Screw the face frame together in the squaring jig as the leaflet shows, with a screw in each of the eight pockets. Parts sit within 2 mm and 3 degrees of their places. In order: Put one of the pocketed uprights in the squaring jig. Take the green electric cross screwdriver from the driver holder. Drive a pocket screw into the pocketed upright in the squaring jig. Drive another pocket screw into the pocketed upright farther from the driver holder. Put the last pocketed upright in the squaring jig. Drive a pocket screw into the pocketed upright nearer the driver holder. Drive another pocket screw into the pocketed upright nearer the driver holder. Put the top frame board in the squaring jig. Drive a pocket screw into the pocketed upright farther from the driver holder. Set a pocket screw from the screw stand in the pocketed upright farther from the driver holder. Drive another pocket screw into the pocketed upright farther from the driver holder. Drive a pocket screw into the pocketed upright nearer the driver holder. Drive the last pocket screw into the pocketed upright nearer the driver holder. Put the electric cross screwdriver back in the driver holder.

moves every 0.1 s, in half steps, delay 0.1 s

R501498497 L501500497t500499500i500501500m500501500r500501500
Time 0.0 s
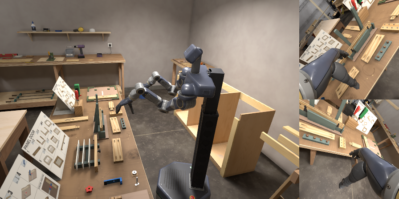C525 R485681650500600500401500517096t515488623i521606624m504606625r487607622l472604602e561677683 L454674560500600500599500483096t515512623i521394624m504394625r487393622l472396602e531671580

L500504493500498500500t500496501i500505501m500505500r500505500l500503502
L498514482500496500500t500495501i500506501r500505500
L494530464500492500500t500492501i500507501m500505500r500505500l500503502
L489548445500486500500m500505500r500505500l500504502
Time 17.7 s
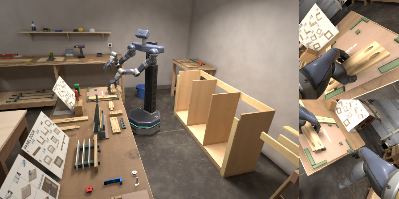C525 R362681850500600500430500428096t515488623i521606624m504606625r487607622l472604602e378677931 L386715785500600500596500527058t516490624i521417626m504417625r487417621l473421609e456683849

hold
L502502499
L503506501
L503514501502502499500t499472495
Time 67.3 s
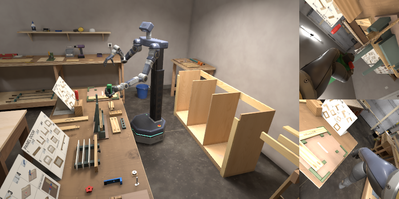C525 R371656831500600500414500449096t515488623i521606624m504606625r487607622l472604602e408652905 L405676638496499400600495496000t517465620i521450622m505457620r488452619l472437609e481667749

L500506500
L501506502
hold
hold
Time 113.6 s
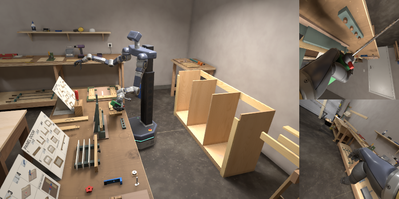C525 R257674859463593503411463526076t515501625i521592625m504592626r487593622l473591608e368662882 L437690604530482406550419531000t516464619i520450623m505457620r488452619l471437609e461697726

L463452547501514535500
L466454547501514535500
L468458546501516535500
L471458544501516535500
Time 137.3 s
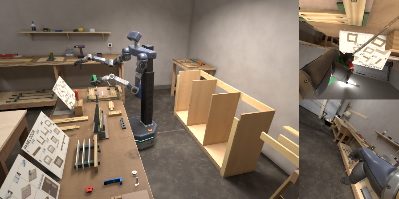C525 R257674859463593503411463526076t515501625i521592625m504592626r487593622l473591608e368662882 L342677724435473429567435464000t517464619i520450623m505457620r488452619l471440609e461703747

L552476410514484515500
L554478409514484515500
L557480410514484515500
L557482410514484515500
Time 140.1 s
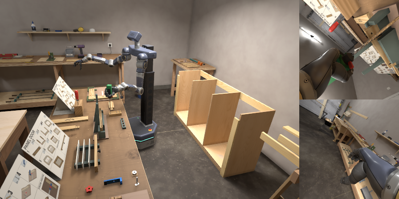C525 R257674859463593503411463526076t515501625i521592625m504592626r487593622l473591608e368662882 L406674632495498400600493495000t517464619i520450623m505457620r488452619l471441609e470704741

L504502495
L500502496t499475490i500517492l500500501
L497504495
L498504497
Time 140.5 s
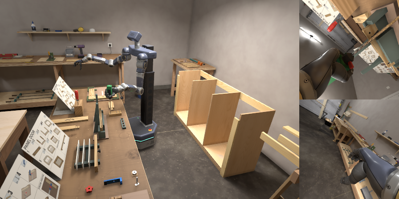C525 R257674859463593503411463526076t515501625i521592625m504592626r487593622l473591608e368662882 L407675630496497400600493496000t517464619i520450622m505457620r488452619l471439609e470704741

L501504497i500516492l501504499
L502504499
L503506501
hold
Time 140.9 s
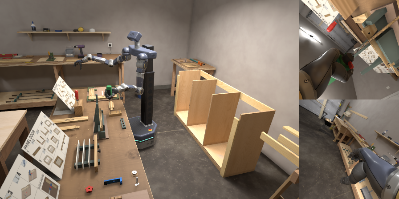C525 R257674859463593503411463526076t515501625i521592625m504592626r487593622l473591608e368662882 L406676630496497400600492496000t516464619i519451622m505457620r488452619l470441609e470703740

L502504499
L502502499
L502500499
L502496499498500501500
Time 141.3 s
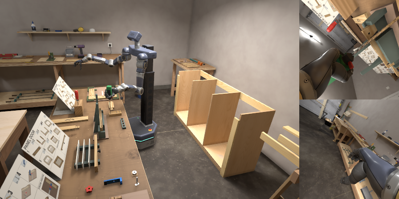C525 R257674859463593503411463526076t515501625i521592625m504592626r487593622l473591608e368662882 L406676630496498400600492496000t516464619i519451622m505457620r488452619l470441609e470703740

L503490501
L503480501
L504472500499500503500
L504466500i500515493l503501500
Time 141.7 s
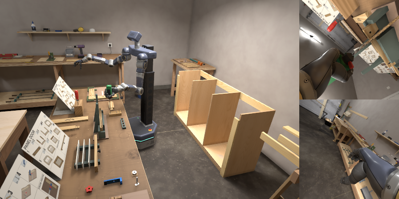C525 R257674859463593503411463526076t515501625i521592625m504592626r487593622l473591608e368662882 L406674630496497400600492496000t516464619i519451622m505457620r488452619l470441609e470703740

L503462501
L503460501
L503462501i499514494l501501500
L503472501
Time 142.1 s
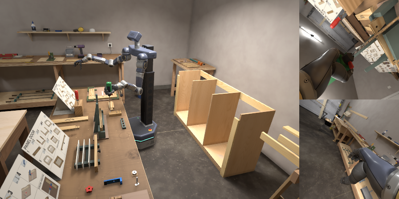C525 R257674859463593503411463526076t515501625i521592625m504592626r487593622l473591608e368662882 L406666630496497400600493496000t517464619i521451622m505457620r488452619l472441609e468702737

L503482501
hold
hold
hold
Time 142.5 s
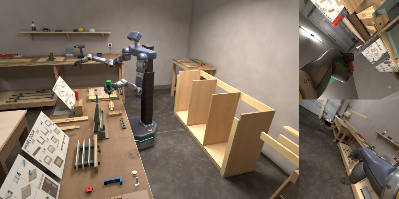C525 R257674859463593503411463526076t515501625i521592625m504592626r487593622l473591608e368662882 L406663630496497400600493496000t517464619i522450622m505457620r488452619l472440609e467702735

hold
hold
hold
hold
L502504503
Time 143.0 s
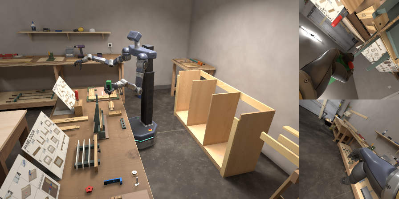C525 R257674859463593503411463526076t515501625i521592625m504592626r487593622l473591608e368662882 L406663630496497400600493496000t517464619i522450622m505457620r488452619l472440609e467702735

L503510505
L503518508
L502528511t500474489
L500532512
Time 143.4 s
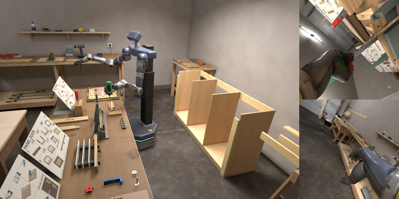C525 R257674859463593503411463526076t515501625i521592625m504592626r487593622l473591608e368662882 L406667631496497400600493496000t517464619i522450622m505457620r488452619l472440609e468702737

L502530511
L503522508
L500524504
L502524499
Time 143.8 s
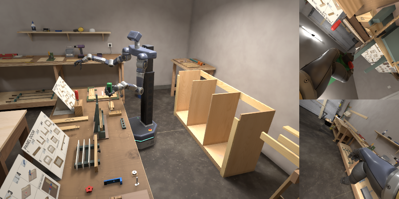C525 R257674860463593503411463526076t515501625i521592625m504592626r487593622l473591608e368662882 L406670634496496400600495496000t517464619i522450622m505457620r488452619l472440609e470703741

hold
Lt503475490i498515493l502503499
hold
hold
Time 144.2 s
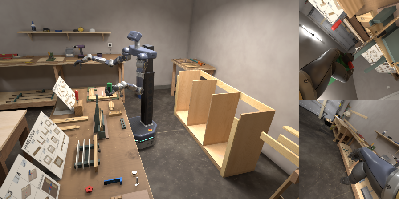C525 R257674859463593503411463526076t515501625i521592625m504592626r487593622l473591608e368662882 L406670634496497400600495496000t517464619i520450622m505457620r488452619l471441609e470703741

hold
hold
hold
hold
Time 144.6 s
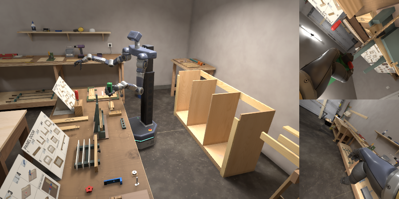C525 R257674859463593503411463526076t515501625i521592625m504592626r487593622l473591608e368662882 L406670634496498400600495496000t517464619i519450622m505457620r488452619l472442609e469703741

hold
hold
hold
hold
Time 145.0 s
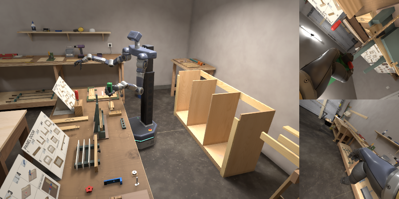C525 R257674859463593503411463526076t515501625i521592625m504592626r487593622l473591608e368662882 L406671634496498400600494496000t517464619i519450622m505457620r488452619l472442609e469703741

hold
hold
hold
hold
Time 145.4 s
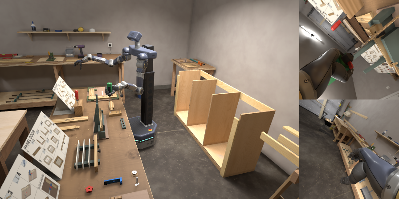C525 R257674860463593503411463526076t515501625i521592625m504592626r487593622l473591608e368662882 L406671634496498400600494496000t517464619i519450622m505457620r488452619l472442609e469703741

hold
hold
hold
hold
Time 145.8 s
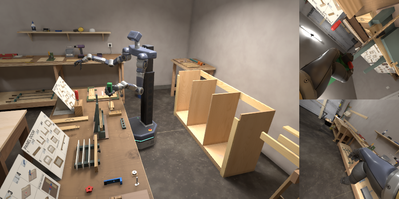C525 R257674860463593503411463526076t515501625i521592625m504592626r487593622l473591608e368662882 L406671634496498400600494496000t517464619i519450622m505457620r488452619l472442609e469703741

hold
hold
hold
hold
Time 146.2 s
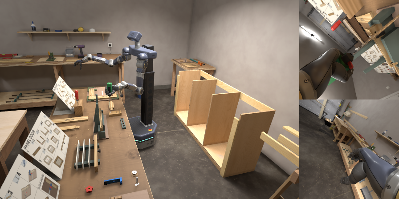C525 R257674859463593503411463526076t515501625i521592625m504592626r487593622l473591608e368662882 L406671634496498400600494496000t517464619i519450622m505457620r488452619l472442609e469703741

hold
hold
hold
hold
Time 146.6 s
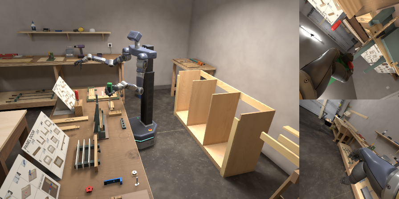C525 R257674859463593503411463526076t515501625i521592625m504592626r487593622l473591608e368662882 L406671634496498400600494496000t517464619i519450622m505457620r488452619l472442609e469703741

hold
hold
hold
hold
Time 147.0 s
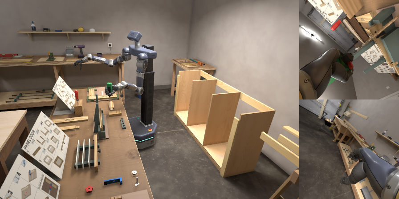C525 R257674859463593503411463526076t515501625i521592625m504592626r487593622l473591608e368662882 L406671634496498400600495496000t517464619i519450622m505457620r488452619l472442609e469703741

hold
hold
hold
hold
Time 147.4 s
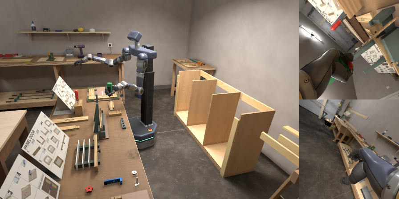C525 R257674859463593503411463526076t515501625i521592625m504592626r487593622l473591608e368662882 L406670634496498400600495496000t517464619i519450622m505457620r488452619l472442609e470703741

hold
hold
hold
hold
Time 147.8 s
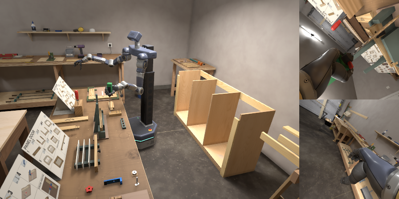C525 R257674859463593503411463526076t515501625i521592625m504592626r487593622l473591608e368662882 L406671634496498400600495496000t517464619i519450622m505457620r488452619l472442609e470703741

hold
hold
hold
hold
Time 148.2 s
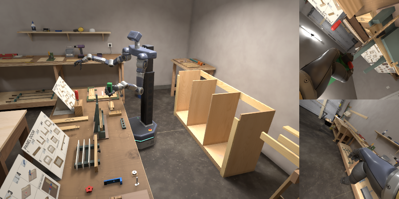C525 R257674859463593503411463526076t515501625i521592625m504592626r487593622l473591608e368662882 L406671634496498400600495496000t517464619i519450622m505457620r488452619l472442609e470703741

hold
hold
hold
hold
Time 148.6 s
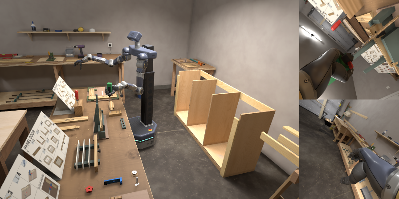C525 R257674859463593503411463526076t515501625i521592625m504592626r487593622l473591608e368662882 L406670634496498400600495496000t517464619i519450622m505457620r488452619l472442609e470703741

hold
hold
hold
hold
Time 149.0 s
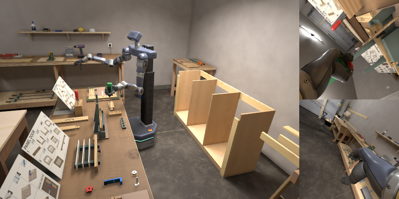C525 R257674859463593503411463526076t515501625i521592625m504592626r487593622l473591608e368662882 L406670634496498400600495496000t517464619i519450622m505457620r488452619l472442609e470703741

hold
L499522498
L499520498
L500518496
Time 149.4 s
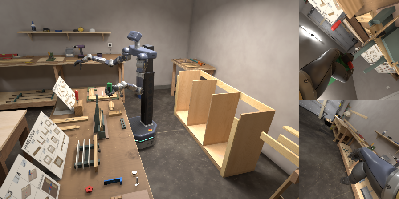C525 R257674859463593503411463526076t515501625i521592625m504592626r487593622l473591608e368662882 L406670634496498400600495496000t517464619i519450622m505457620r488452619l472442609e470703741

L501516494i501516493l501500500
L501514494
L500512496
L500510496
